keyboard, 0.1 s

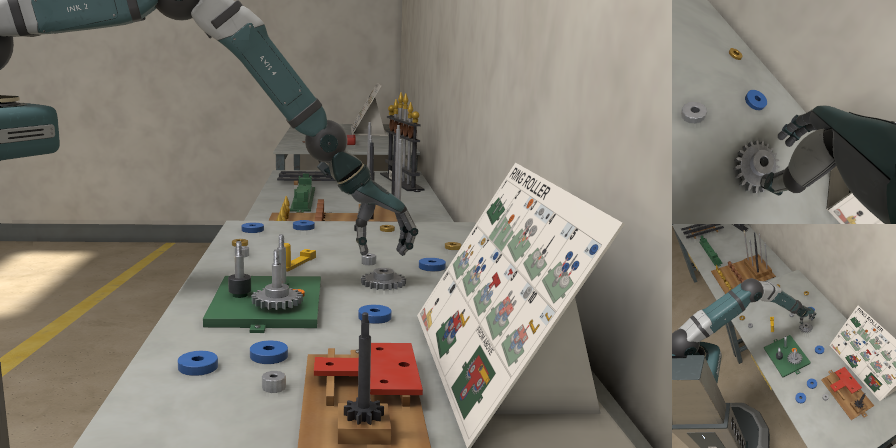R 92 364 1335, 0 100 0, 99 0 15, 57, tips 15 11 125, 24 82 125, 6 83 125. Base. Camera 437, 0 23 97, 100 -1 0

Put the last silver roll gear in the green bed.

-
